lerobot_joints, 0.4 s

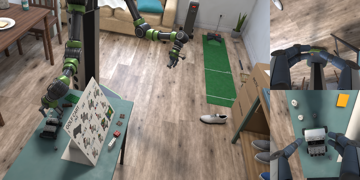R joints 52 29 70 -39 -99 -91, 370 -702 80, 3 0 -100, 84 54 2, 68, tips 0 -43 144, 12 42 145, -12 42 145. L joints 0 33 77 41 -103 105, 656 150 162, 0 0 -100, 5 -100 0, 20, tips 0 19 129, 12 -18 131, -12 -18 131. Torso joints 622. Base. Camera 1263 -1220 1142, -42 64 -64, 78 62 10
{"right_j1.pos": 52.3, "right_j2.pos": 28.7, "right_j3.pos": 69.9, "right_j4.pos": -39.2, "right_j5.pos": -99.0, "right_j6.pos": -90.7, "right_grip.pos": 54, "right_thumb_x.pos": 0.0, "right_thumb_y.pos": -43.1, "right_thumb_z.pos": 143.8, "right_index_x.pos": 11.5, "right_index_y.pos": 42.2, "right_index_z.pos": 144.8, "right_middle_x.pos": -11.5, "right_middle_y.pos": 42.2, "right_middle_z.pos": 145.1, "left_j1.pos": 0.1, "left_j2.pos": 32.5, "left_j3.pos": 76.9, "left_j4.pos": 41.2, "left_j5.pos": -102.8, "left_j6.pos": 104.8, "left_grip.pos": 16, "left_thumb_x.pos": 0.0, "left_thumb_y.pos": 19.1, "left_thumb_z.pos": 129.2, "left_index_x.pos": 11.5, "left_index_y.pos": -18.1, "left_index_z.pos": 130.8, "left_middle_x.pos": -11.5, "left_middle_y.pos": -18.1, "left_middle_z.pos": 130.8, "t1.pos": 622.3, "forward.pos": 0.0, "left.pos": 0.0, "turn_left.pos": 0.0}

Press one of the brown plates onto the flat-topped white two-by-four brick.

{"right_j1.pos": 52.2, "right_j2.pos": 29.5, "right_j3.pos": 76.3, "right_j4.pos": -40.1, "right_j5.pos": -101.0, "right_j6.pos": -93.7, "right_grip.pos": 36, "right_thumb_x.pos": 0.0, "right_thumb_y.pos": -32.1, "right_thumb_z.pos": 129.8, "right_index_x.pos": 11.5, "right_index_y.pos": 30.2, "right_index_z.pos": 130.8, "right_middle_x.pos": -11.5, "right_middle_y.pos": 30.0, "right_middle_z.pos": 131.1, "left_j1.pos": 0.1, "left_j2.pos": 32.5, "left_j3.pos": 76.9, "left_j4.pos": 41.2, "left_j5.pos": -102.7, "left_j6.pos": 104.8, "left_grip.pos": 16, "left_thumb_x.pos": 0.0, "left_thumb_y.pos": 19.3, "left_thumb_z.pos": 129.3, "left_index_x.pos": 11.5, "left_index_y.pos": -18.4, "left_index_z.pos": 131.0, "left_middle_x.pos": -11.5, "left_middle_y.pos": -18.4, "left_middle_z.pos": 131.0, "t1.pos": 622.3, "forward.pos": 0.0, "left.pos": 0.0, "turn_left.pos": 0.0}
